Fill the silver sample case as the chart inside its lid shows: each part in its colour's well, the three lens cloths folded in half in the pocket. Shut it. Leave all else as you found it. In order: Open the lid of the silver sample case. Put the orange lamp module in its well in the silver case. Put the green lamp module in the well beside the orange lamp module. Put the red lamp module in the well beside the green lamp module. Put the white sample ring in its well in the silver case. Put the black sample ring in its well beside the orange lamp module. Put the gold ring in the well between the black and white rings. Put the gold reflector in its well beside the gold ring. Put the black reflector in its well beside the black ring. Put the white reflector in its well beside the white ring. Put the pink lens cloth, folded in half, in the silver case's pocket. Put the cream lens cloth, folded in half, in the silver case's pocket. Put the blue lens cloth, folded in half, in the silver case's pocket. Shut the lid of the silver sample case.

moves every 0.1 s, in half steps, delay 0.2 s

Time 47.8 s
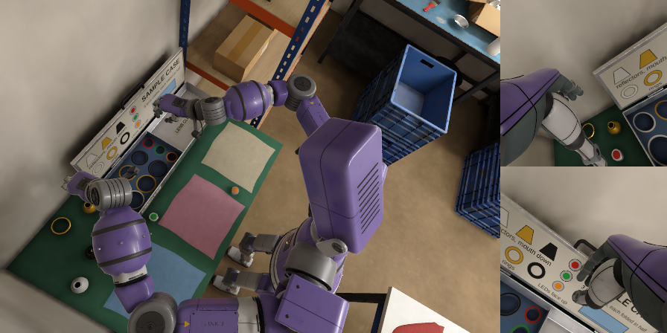C563 R482726387473596512412471537016t515531625i521562625m504562625r487563622e588682402 L439720318500600500590500456096t515512623i521394624m504394625r487393622e491684238

R558538466497488490500e535506508
R560542466497486488500
R558542468497486488500
R558542470497484490500
R558544470497484490500
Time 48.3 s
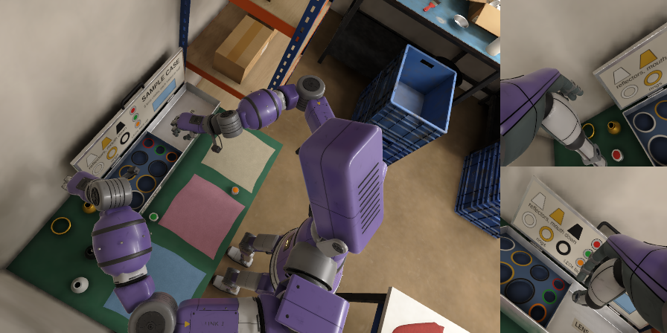C563 R499737377481598507406480528016t515531625i521562625m504562625r487563622e598684404 L439720318500600500590500456096t515512623i521394624m504394625r487393622e491684238

R558544472497484488500
R556544472497482488500
R558546470497482488500
R558544470497484488500e526502502
R558544472497484488500e524500502
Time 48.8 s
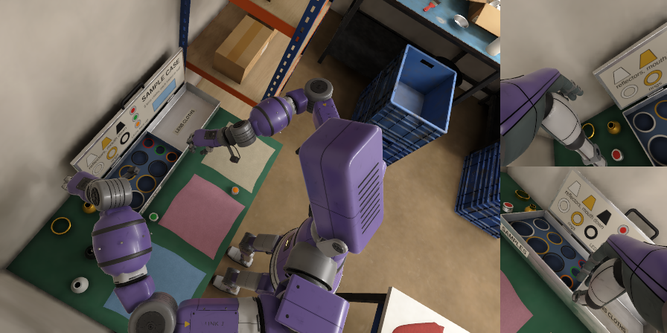C563 R515749369490599502401489513016t515531625i521562625m504562625r487563622e607687405 L439720318500600500590500456096t515512623i521394624m504394625r487393622e491684238

R556542470499482490500e524504500
R560540470499482492500e528506498
R562538468498482494500
R562538468498482494500
R562534468500482496500
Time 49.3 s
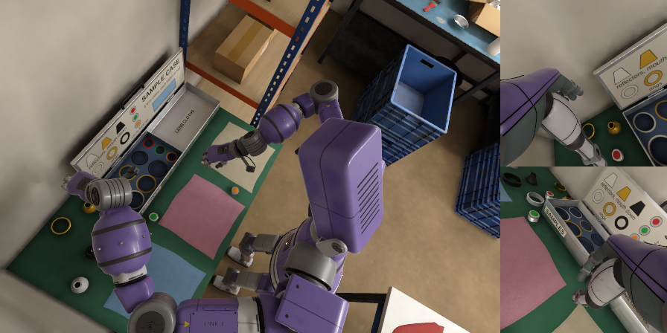C563 R529759362498600501400498499016t515531625i521562625m504562625r487563622e613687405 L439720318500600500590500456096t515512623i521394624m504394625r487393622e491684238

R562532466500482498500
R560528468500482498500
R554524470500484498500
R541518479500488500500
R525510486500492500500
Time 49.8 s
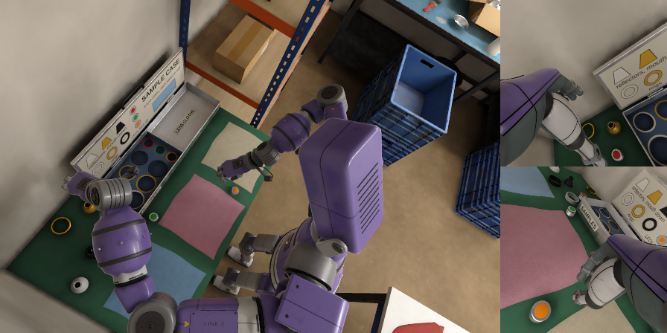C563 R546768353501600500402501482016t515531625i521562625m504562625r487563622e621689404 L439720318500600500590500456096t515512623i521394624m504394625r487393622e491684238

R514506493
hold
hold
hold
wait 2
R498502502
